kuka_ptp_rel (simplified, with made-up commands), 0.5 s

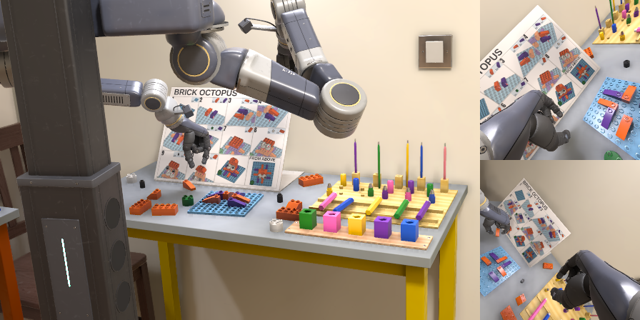R joints 83 70 -55 121 76 -94 16, 398 -319 312, 0 0 -100, 99 17 0, 9, tips 15 30 124, 15 64 126, 6 43 74, -10 40 66, -22 40 59. L joints 22 70 -100 92 40 -56 55, 492 -29 96, 0 0 -100, -86 50 0, 16, tips 15 -25 125, 15 -68 126, 6 -43 74, -10 -40 66, -21 -39 60. Torso joints 602. Base. Camera -1179 -675 600, 92 29 -27, 28 -96 -7

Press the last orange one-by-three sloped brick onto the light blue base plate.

R: PTP_REL {A1 0.07, A2 -0.04, A3 0.00, A4 0.02, A5 0.01, A6 0.01, A7 -0.06}
R: GRIP(8.3)
L: PTP_REL {A1 6.40, A2 0.77, A3 -3.21, A4 -8.44, A5 13.91, A6 14.12, A7 -24.13}
L: GRIP(16.2)
